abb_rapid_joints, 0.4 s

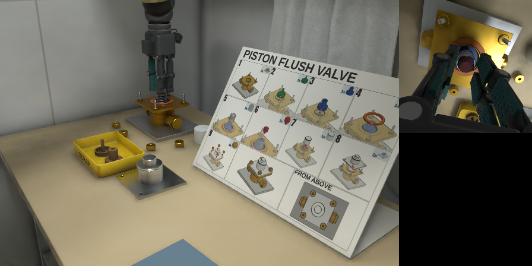R joints 116 -16 34 58 -26 -62 42, 857 233 125, -1 0 -100, 2 -100 0, 28. Torso joints 598. Camera 332 -757 437, 51 77 -38, 83 -55 0
MoveAbsJ [116.1,-16.4,33.8,58.2,-26.3,-62.0,41.9], vmax, fine, tool0;
g_MoveTo 28.4;
Set_torso [597.6];

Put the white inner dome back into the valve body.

MoveAbsJ [118.1,-11.8,33.7,62.3,-27.5,-61.3,39.9], vmax, fine, tool0;
g_MoveTo 48.6;
